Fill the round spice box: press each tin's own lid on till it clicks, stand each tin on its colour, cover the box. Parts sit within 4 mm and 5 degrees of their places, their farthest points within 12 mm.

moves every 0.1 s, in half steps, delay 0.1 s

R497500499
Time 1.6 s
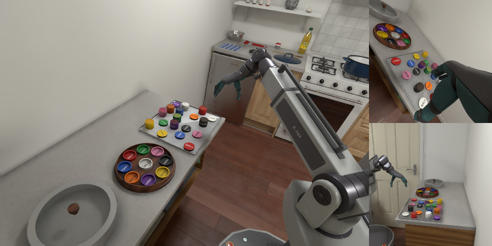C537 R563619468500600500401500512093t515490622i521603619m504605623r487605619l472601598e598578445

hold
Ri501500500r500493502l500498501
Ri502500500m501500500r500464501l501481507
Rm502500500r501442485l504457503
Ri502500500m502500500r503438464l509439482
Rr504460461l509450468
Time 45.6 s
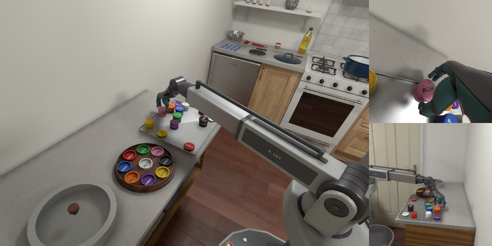C537 R482662495500600500439500579064t515508622i524587623m506587623r491531576l483531566e520613457

R510460480500492500500
R524458458499484498500
R539464433499478498500
R548472415500472500500
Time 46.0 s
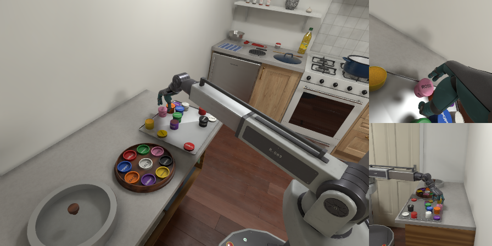C537 R487654487500600500432500573064t515508622i524587623m506587623r491531579l482532570e526606451

R553482406500468500500
R555490406500466500500
R555494406499466498500
R556498403497466499500
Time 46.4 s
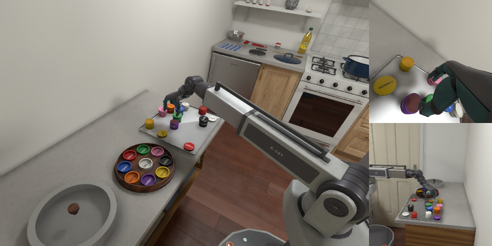C537 R499651468500600501417499555064t515508622i524587623m506587623r491531579l482532570e541604437

R556502403497466499500
R554504404497466499500
R554506404499466498500
R555510406499466498500
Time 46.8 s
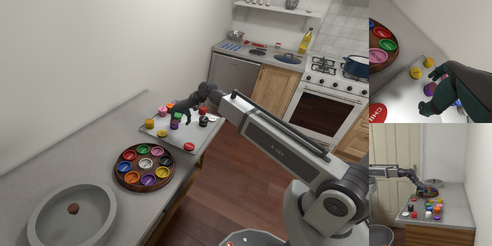C537 R511652448500600501406500533064t515508622i524587623m506587623r491531579l482532570e555604423

R551516412497470499500
R544524424497474499500
R531526443497480499500
R518526467497488499500
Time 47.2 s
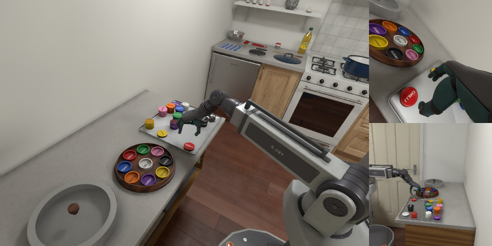C537 R520656433500600501401500515064t515508622i524587623m506587623r491531579l482532570e565608413

R506520488
R501514497500498500500
hold
hold
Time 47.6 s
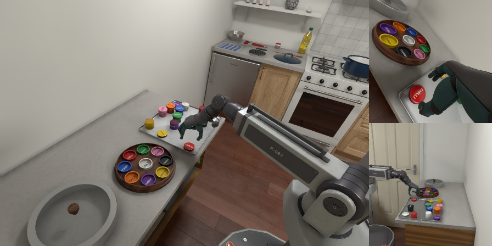C537 R521659431500600501401500513064t515508622i524587623m506587623r491531579l482532570e566610412

hold
R498518501499498498500
R498536501
R498550501500498500500
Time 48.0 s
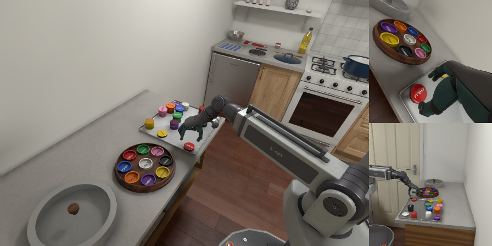C537 R521662431501600500401501512064t515508622i524587623m506587623r491531579l482532570e565613412

R497554499
R497542499
R498526501
R498512501
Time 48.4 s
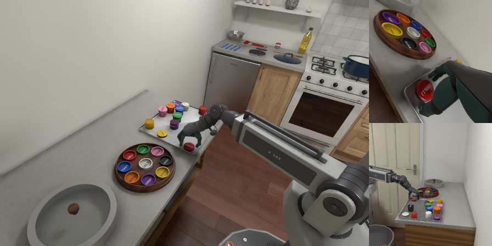C537 R521671431500600500401500511064t515508622i524587623m506587623r491531579l482532570e566620412

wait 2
Rt500502500i500499500m500498500
Rt500505500i500495500m500495500
hold
Ri500496500m501495500
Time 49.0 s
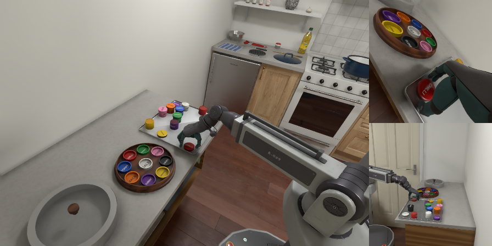C537 R521671431500600500401500511059t515511622i524584623m506585623r491531579l482532570e566620412

Ri500496500m501495500
Rt500501500i500496500m500495500
Rt500502500i500496500m500494500
Rt500503500i500496500m500494500
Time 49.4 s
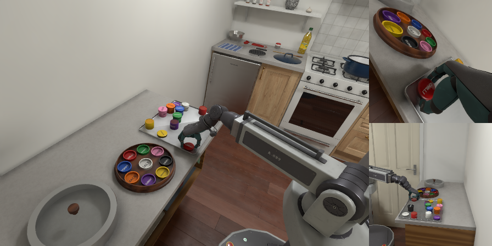C537 R521671431500600500401500511052t515513622i524580623m506579623r491531579l482532570e566620412

Rt500499500i500496500m500499500
Rt501505499i500499500m500497499
Rt501516497i499495500m500493498r501499496l500500498
Rt502525495i499491499m499489497l501499496
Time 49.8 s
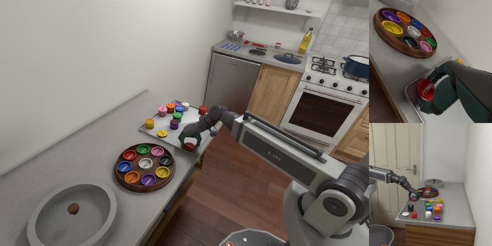C537 R521671431500600500401500511049t515514622i524578623m506577623r491531578l482532569e565620412

R498498501t502525494i499488498m499487496r501499496
R499482503t502525494i499486498m500485496r500499496l502500496
R501464506500502500500r500499496l501500496
R506448522500508500500r500499496
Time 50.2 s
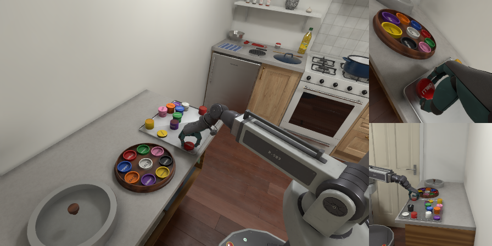C537 R521668432500600500401500512046t515515622i524578623m506575623r492530573l484531564e566617413

R509440542500514500500t501525494r500499496l501499496
R516446567500524500500r500499496l501500496
R522458589500532500500
R525472601500536500500r500499496l500500498
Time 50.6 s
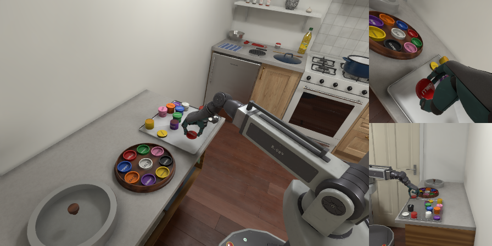C537 R525657444500600500404500527046t515515622i524577623m507575623r492529569l484531559e568609420

R527482604500536500500r500499496l500500498
R527490604502538499500
R527498604502538499500
R527502604502538499500t502526494r500501498
